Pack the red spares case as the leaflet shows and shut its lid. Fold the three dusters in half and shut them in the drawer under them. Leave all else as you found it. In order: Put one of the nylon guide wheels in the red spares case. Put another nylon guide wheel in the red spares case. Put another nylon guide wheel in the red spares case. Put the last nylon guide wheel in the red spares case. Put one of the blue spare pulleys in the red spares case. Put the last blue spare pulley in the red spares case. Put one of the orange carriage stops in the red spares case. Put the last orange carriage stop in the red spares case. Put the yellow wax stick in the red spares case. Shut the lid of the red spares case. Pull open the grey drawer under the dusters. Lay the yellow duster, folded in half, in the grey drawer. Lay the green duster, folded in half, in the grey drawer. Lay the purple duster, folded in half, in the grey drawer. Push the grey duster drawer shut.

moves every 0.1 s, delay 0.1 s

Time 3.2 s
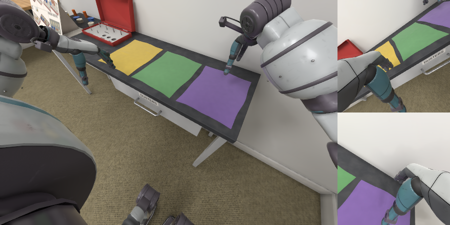C556 R573588375500600500557500582119t521486652i530630654m506630655e614574260 L418588358501600500443501418119t521513652i530370654m506370654e335587263 E535556

hold
E508490
E528465
E555432
E577404
E586392
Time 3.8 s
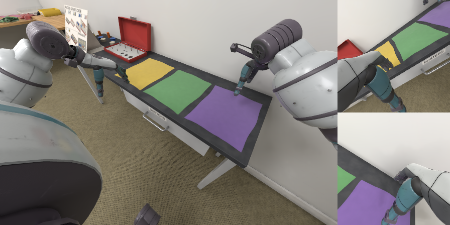C543 R599592357500600500571500571119t521486652i530630654m506630655e618579236 L443593369501600500429501430119t521513652i530370654m506370654e344592290 E545543

E579401
E557429
hold
hold
hold
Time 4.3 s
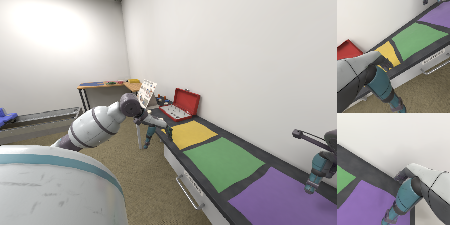C522 R631600321500600500588500547119t521486652i530630654m506630655e615587200 L486601378501600500412501453119t521513652i530370654m506370654e368600331 E562522

hold
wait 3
R500498500 L500498500
R500494500e495504504 L500495500e502499500
R500488500e491504506 L500490500e503496500
R499484500e490499506 L500485500e502491501
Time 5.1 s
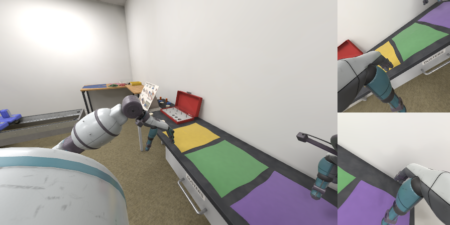C522 R632600321500600500588500547119t521486652i530630654m506630655e613589201 L487601378501600500411501454119t521513652i530370654m506370654e370601332 E562522

R500481500e491494505 L500481500e502486502
R500477500500500499500e491490506 L500476500e503484503
R500472500e491487507 L500473500e504482504
R500474500e492486506 L500474500500500500500e503482503
R500477500e493485505 L500476500e502482502
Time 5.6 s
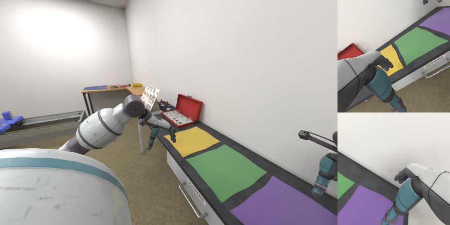C522 R634598322501600501588499547119t521486652i530630654m506630655e611594206 L490599379501600500411501454119t521513652i530370654m506370654e374603336 E562522

R500479500e494484504 L500478500e502483502
R500478500e494484503 L501479500e502483502
R500478500e494483503 L500479500e501482502
R500479500e494483502 L500479501e501482501
R500477500e494482503 L500477500e502482502
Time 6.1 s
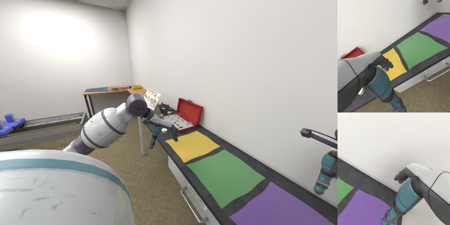C522 R637598323501600500588499547119t521486652i530630654m506630655e610597209 L492599381501600500411501454119t521513652i530370654m506370654e378605338 E562522

R500478500e494482503 L501477500500500499500e502482501
R500477500e494481503 L500478500e501482501
R500477500e494482503 L500478500e502482501
R500477500e494481502 L500477500e503482502
R500477500500500499500e494480502 L500477500e502482502
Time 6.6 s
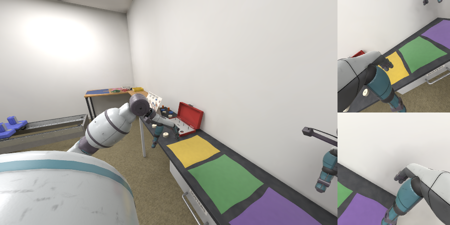C522 R640597325501600500588499547119t521486652i530630654m506630655e610599212 L495599382502600500411502454119t521513652i530370654m506370654e382608340 E562522

R500478500e494481502 L500479500e502482501
R500479500e493481502 L500480500e502482501
R500480500e492481501 L500480500501500500500e501482500
R500480501e492480501 L500479500e501482500
R500480500e491481501 L500479500e502482501
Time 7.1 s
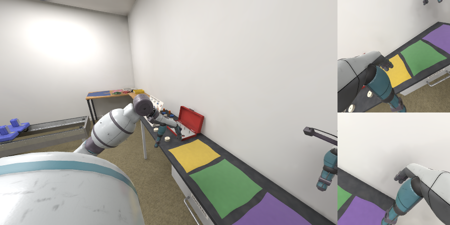C522 R644599327501600500588499547119t521486652i530630654m506630655e610602215 L499601384502600501411502454119t521513652i530370654m506370654e386611343 E562522

R500480500e490481501 L500480500e502483501
R500482500e488482501 L500481500e502483500
R500486500e487483500 L500484500e501483498
R499491500500500500500e486486499 L500489500499500501500e500485497
R499498500500500501500e487494501 L500495499e501491498
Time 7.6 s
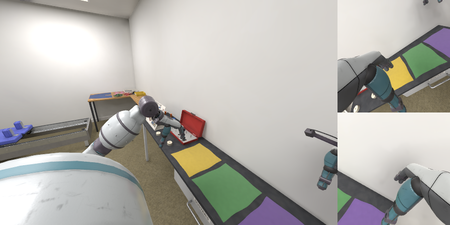C522 R650603330501600500588499547119t521486652i530630654m506630655e609606218 L505604388502600501411502454119t521513652i530370654m506370654e393615346 E562522

R500503500e491503503 L500500500e501498499
R500505500
hold
hold
hold
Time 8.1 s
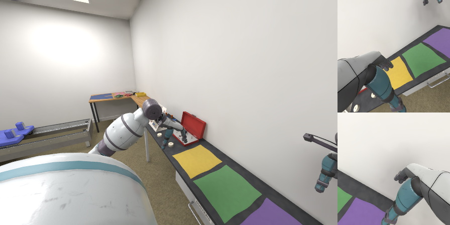C522 R651607331500600500588500547119t521486652i530630654m506630655e608610220 L506607388501600500411501454119t521513652i530370654m506370654e395618346 E562522

R498500494500499500500t500501501i500499501m500498500e506497491
R495502487500498500500t500505501i500495501m500495500e512494479
R493505479500497500500t500508501i500492501m500492500e517493466
R490506472500496500500t500511501i500491500m500490500e514498462
R488508465500494501500t500512501i500495499m500489500e508509461
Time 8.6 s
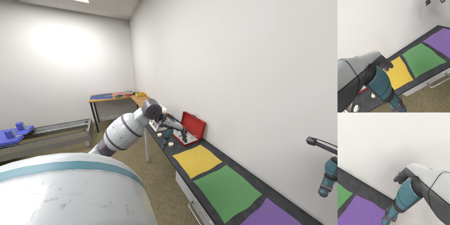C522 R649609324501600500587499550110t521492653i530619657m506624654e614609207 L506607388501600500411501454119t521513652i530370654m506370654e395618346 E562522

R485509461500493501500i500497498m500489500e503516459
R484512459500493501500i500496499m500490500e500517458
R484510459500493501500t500501498i500493499m500495500
R484511459499493501500t500500499i500497500m500497500
R484512459499493501500t500503500i500496500
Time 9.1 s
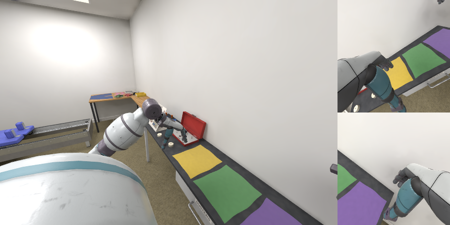C522 R640614304501600501580499560087t522503654i530611655m506610654e614617184 L506607388501600500411501454119t521513652i530370654m506370654e395618346 E562522

R484511459499493501500t500504500
R484511459499493501500t500503500i500498500m500499500
R484511459500493501500t500513500i500492500m500495500
R484511458500493501500t500501500i500499500m500499500
R484512458499493501500i500501500m500501500
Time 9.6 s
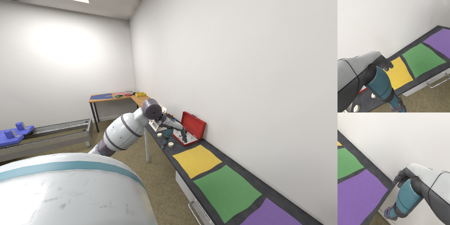C522 R632621282501600501571499570074t522512654i530605655m506606654e609623160 L506607388501600500411501454119t521513652i530370654m506370654e395618346 E562522

R485512458499493501500
R485512459499493501500m500501500e487497449
R484511459499493501500e486494448
R484511459500493501500
R484512460500494501500
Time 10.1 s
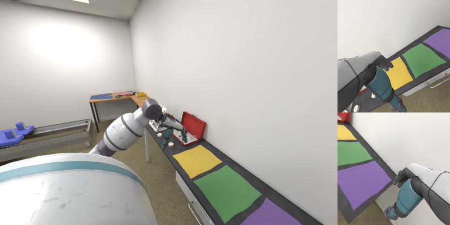C522 R623627260501600500562499579080t521508653i530608655m506608654e601622132 L506607388501600500411501454119t521513652i530370654m506370654e395618346 E562522

R486510464500494501500
R489508469499495501500
R492506477499496501500
R494505485
R497503492500499501500
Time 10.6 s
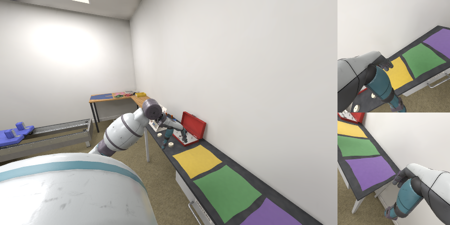C522 R617632244500600500554500584080t521508653i530608655m506608654e594617114 L506607388501600500411501454119t521513652i530370654m506370654e395618346 E562522

hold
hold
hold
hold
B500501500
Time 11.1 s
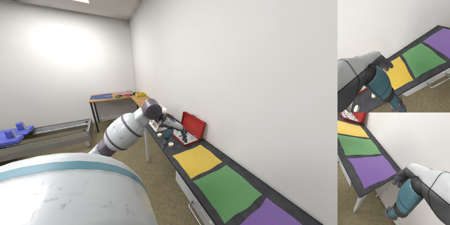C522 R616632242500600500554500584080t521508653i530608655m506608654e593617112 L506607388501600500411501454119t521513652i530370654m506370654e395618346 E562522

B500503500
L500500500 B500505500
B500506500
B500508500
B500509500
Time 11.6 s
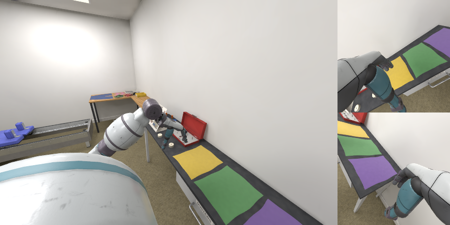C522 R616632242500600500554500584080t521508653i530608655m506608654e593617112 L506607388501600500411501454119t521513652i530370654m506370654e395618346 E562522

B500511500
B500512500
B500514500
B500515500
B500517500
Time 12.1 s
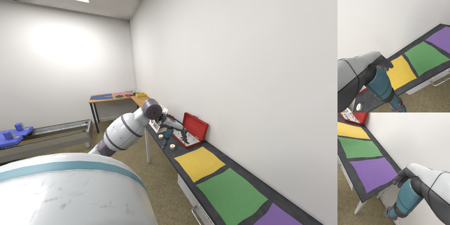C522 R616632242500600500554500584080t521508653i530608655m506608654e593617112 L506607388501600500411501454119t521513652i530370654m506370654e395618346 E562522

B500518500
B500520500
B500521500
B500522500
B500523500
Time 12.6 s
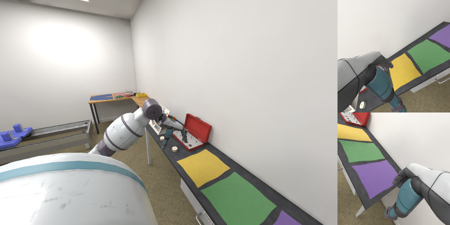C522 R616632242500600500554500584080t521508653i530608655m506608654e593617112 L506607388501600500411501454119t521513652i530370654m506370654e395618346 E562522

B500525500
B500526500
B500527500
B500528500
B500530500
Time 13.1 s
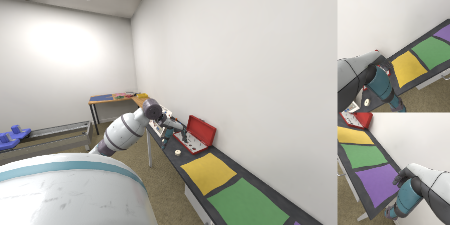C522 R616632242500600500554500584080t521508653i530608655m506608654e593617112 L506607388501600500411501454119t521513652i530370654m506370654e395618346 E562522

B500531500
B500532500
B500533500
B500534500
B500534500
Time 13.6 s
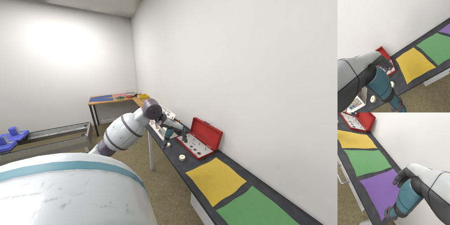C522 R616632242500600500554500584080t521508653i530608655m506608654e593617112 L506607388501600500411501454119t521513652i530370654m506370654e395618346 E562522

B500535500
B500536500
B500537500
B500538500
B500538500
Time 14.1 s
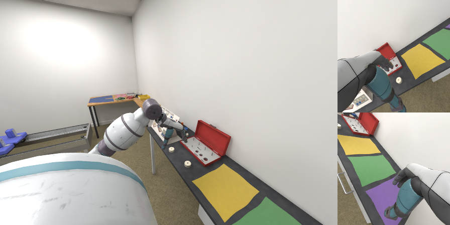C522 R616632242500600500554500584080t521508653i530608655m506608654e593617112 L506607388501600500411501454119t521513652i530370654m506370654e395618346 E562522

B500539500
B500539500
B500540500
B500540500
B500541500
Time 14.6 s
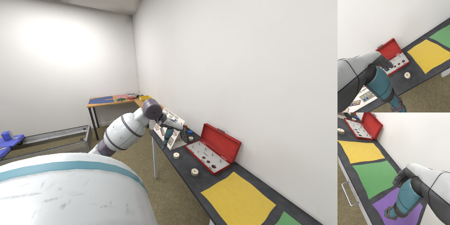C522 R616632242500600500554500584080t521508653i530608655m506608654e593617112 L506607388501600500411501454119t521513652i530370654m506370654e395618346 E562522

B500541500
B500541500
B500541500
B500542500
B500542500
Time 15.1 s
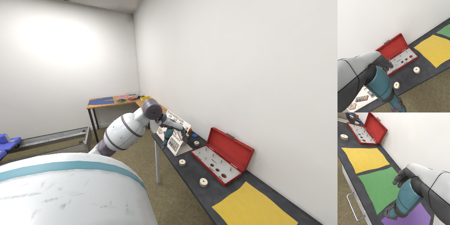C522 R616632242500600500554500584080t521508653i530608655m506608654e593617113 L506607388501600500411501454119t521513652i530370654m506370654e395618346 E562522

B500542500
B500542500
B500541500
B500541500
B500541500
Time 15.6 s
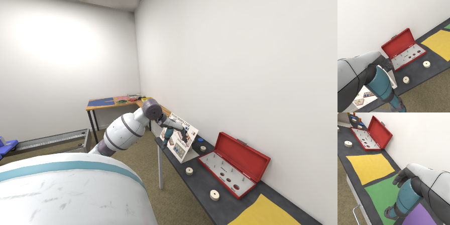C522 R616632242500600500554500584080t521508653i530608655m506608654e593617112 L506607388501600500411501454119t521513652i530370654m506370654e395618346 E562522

B500541500
B500540500
B500540500
B500540500
B500539500
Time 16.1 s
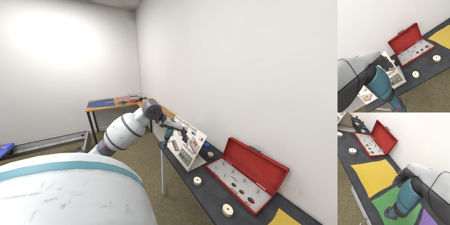C522 R616632242500600500554500584080t521508653i530608655m506608654e593617112 L506607388501600500411501454119t521513652i530370654m506370654e395618346 E562522

B500538500
B500538500
B500538500
B500537500
B500535500
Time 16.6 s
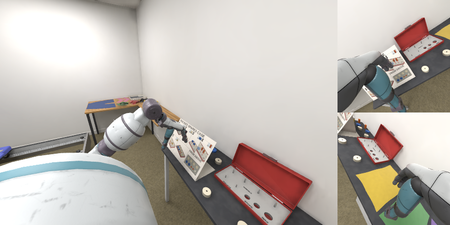C522 R616632242500600500554500584080t521508653i530608655m506608654e593617112 L506607388501600500411501454119t521513652i530370654m506370654e395618346 E562522

B500534500
B500534500
B500533500
B500532500
B500531500
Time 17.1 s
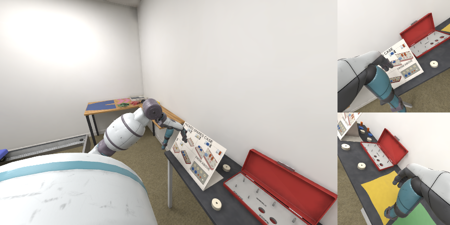C522 R616632242500600500554500584080t521508653i530608655m506608654e593617112 L506607388501600500411501454119t521513652i530370654m506370654e395618346 E562522

B500530500
B500529500
B500528500
B500527500
B500525500
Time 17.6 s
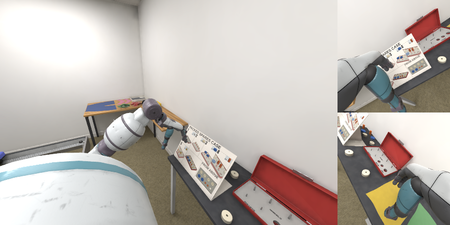C522 R616632242500600500554500584080t521508653i530608655m506608654e593617112 L506607388501600500411501454119t521513652i530370654m506370654e395618346 E562522

B500524500
B500523500
B500521500
B500520500
B500518500
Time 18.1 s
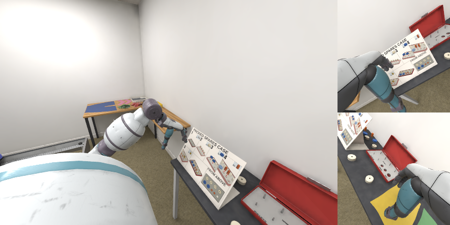C522 R616632242500600500554500584080t521508653i530608655m506608654e593617112 L506607388501600500411501454119t521513652i530370654m506370654e395618346 E562522

B500517500
B500516500
B500514500
B500513500
B500511500
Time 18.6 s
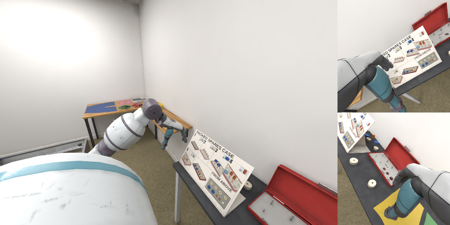C522 R616632242500600500554500584080t521508653i530608655m506608654e593617112 L506607388501600500411501454119t521513652i530370654m506370654e395618346 E562522

B500510500
B500508500
B500507500
B500505500
B500503500
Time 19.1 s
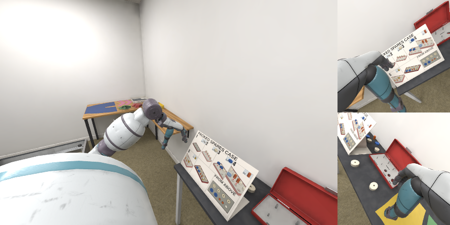C522 R616632242500600500554500584080t521508653i530608655m506608654e593617112 L507607388501600500411501454119t521513652i530370654m506370654e395618346 E562522

hold
hold
hold
hold
hold
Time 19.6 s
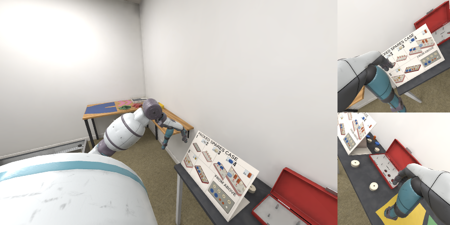C522 R616632242500600500554500584080t521508653i530608655m506608654e593617113 L506607388501600500411501454119t521513652i530370654m506370654e395618346 E562522

E498500
E485506
E458518
E424532
E393546
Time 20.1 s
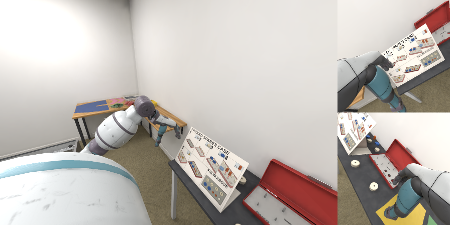C525 R613631259500600500541500591080t521508653i530608655m506608654e609615127 L483606388501600500419501441119t521513652i530370654m506370654e379617330 E554525

E372555
E365558
E373554
E395544
E429530
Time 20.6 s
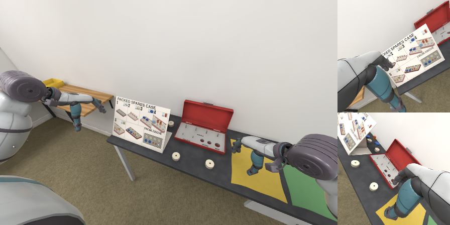C542 R568625325500600500475500597080t521508653i530608655m506608654e647609219 L387599345501600501473501404119t521513652i530370654m506370654e341610235 E516542

hold
hold
hold
hold
hold
hold
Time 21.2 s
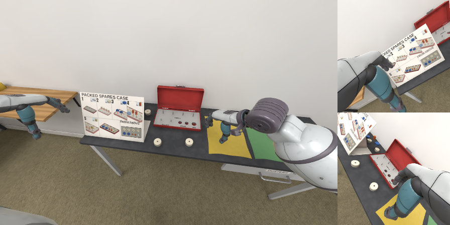C545 R555623334500600500463500593080t521508653i530608655m506608654e647608239 L372598330501600501486501401119t521513652i530370654m506370654e342609215 E508545

R499501500
R497505502500498500500t500503500i500497500m500496500
R493510504500496500500i500498500m500499500
R489516506500494500500t500514500i500492500m500496500
R486521508500493500500t500501500i500499500m500498500
R482526510500491500500t500505500i500496500m500496500
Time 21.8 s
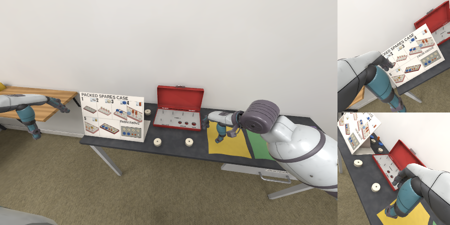C545 R550630336500600499455501589067t522516654i530602655m506605655e644611241 L372598330501600501486501401119t521513652i530370654m506370654e342609215 E508545

R479530512501489500500t500496500i500502500m500499500
R478532513501489500500m500501500
R478532512500489501500
R477531512500489501500m500501500
R478531512501489500500
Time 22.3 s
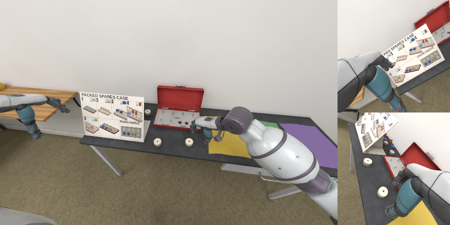C545 R539647343500600499438501578071t521513654i530604655m506604654e635620247 L372598330501600501486501401119t521513652i530370654m506370654e341609215 E508545

R480528511501490500500
R484523509501492501500
R488517507500494501500
R492513504500495500500
R496506502
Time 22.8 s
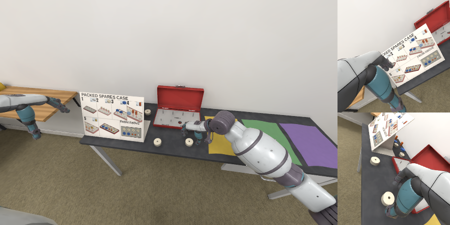C545 R531658347500600500427501568071t521513654i530604655m506604654e629624251 L372598330501600501486501401119t521513652i530370654m506370654e342609215 E508545

R498502501
hold
hold
R500504500
R501508500
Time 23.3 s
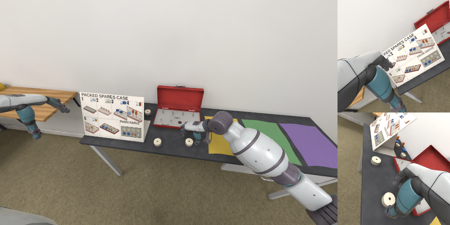C545 R530659347500600500427500568071t521513654i530604655m506604654e628625251 L372598330501600501486501401119t521513652i530370654m506370654e342609215 E508545

R501514500
R500517500
R500519500
R500518500
R500515500
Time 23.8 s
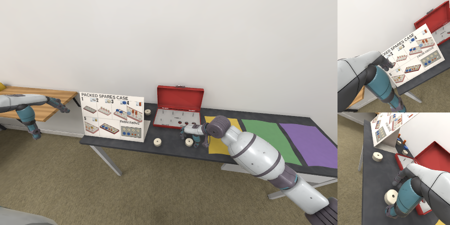C545 R530668347500600500427500568072t521513654i530604655m506604654e627627249 L372598330501600501486501401119t521513652i530370654m506370654e342609215 E508545

R501511500
R501506501
hold
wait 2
Rt500502500i500497500m500496500
Rt500506500i500494500m500493500
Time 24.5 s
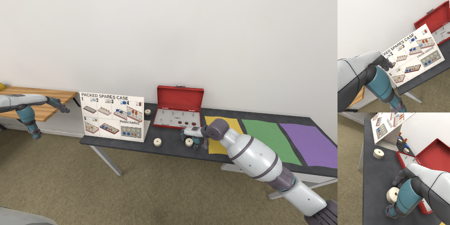C545 R530671348500600500427500568071t521513654i530604655m506604654e627628248 L372598330501600501486501401119t521513652i530370654m506370654e342609215 E508545

Rt500509500i500491500m500490500
Rt500511500i500489500m500489500
Rt500510500i500489500m500489500
Rt500509500i500494500m500495500
Rt500503500i500495500m500501500
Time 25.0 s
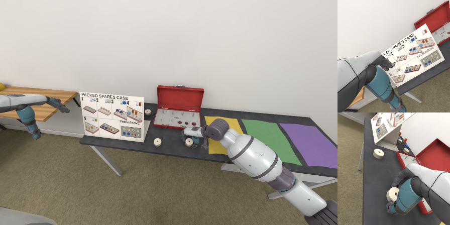C545 R530671348500600500427500568045t522525654i530590655m506590655e627628248 L372598330501600501486501401119t521513652i530370654m506370654e342609215 E508545

Rt500506498i500495499m500498499
Rt501515496i500489497m500494498
Rt502523494i500485496m500491497
Rt502522495
Rt502523495i500485497m500491498
